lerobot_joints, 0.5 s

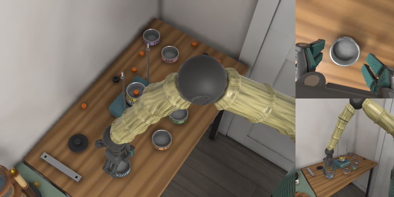R joints 129 -14 5 104 11 -25 21, 719 -72 58, 0 -1 -100, -29 -96 0, 98. Torso joints 608. Camera 444 425 1458, 16 -49 -86, -95 -32 0
{"j1.pos": 129.5, "j2.pos": -14.0, "j3.pos": 5.1, "j4.pos": 103.5, "j5.pos": 10.6, "j6.pos": -24.9, "j7.pos": 21.2, "grip.pos": 87, "t1.pos": 608.4}

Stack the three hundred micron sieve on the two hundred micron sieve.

{"j1.pos": 127.1, "j2.pos": -14.1, "j3.pos": 4.8, "j4.pos": 102.8, "j5.pos": 10.6, "j6.pos": -23.3, "j7.pos": 21.2, "grip.pos": 85, "t1.pos": 608.4}
